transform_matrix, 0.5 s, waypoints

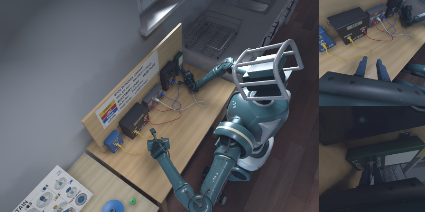R 654 -330 61, 84 -55 -2, 4 2 100, 10. L 394 323 219, 44 -50 -74, -75 -66 0, 28. Base. Camera 1 721 1314, 39 -43 -81, -81 -59 -7
right matrix: 0.547 0.038 0.836 0.654 0.836 0.024 -0.548 -0.330 -0.041 0.999 -0.019 0.061; gripper: 0.010
left matrix: 0.487 -0.753 0.444 0.394 -0.558 -0.658 -0.505 0.323 0.672 -0.002 -0.740 0.219; gripper: 0.028
base: 0.000 0.000 0.000

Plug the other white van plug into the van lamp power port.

right matrix: 0.541 0.032 0.840 0.658 0.840 0.024 -0.542 -0.330 -0.037 0.999 -0.014 0.062; gripper: 0.025
left matrix: 0.487 -0.753 0.443 0.394 -0.558 -0.658 -0.505 0.324 0.672 -0.001 -0.741 0.219
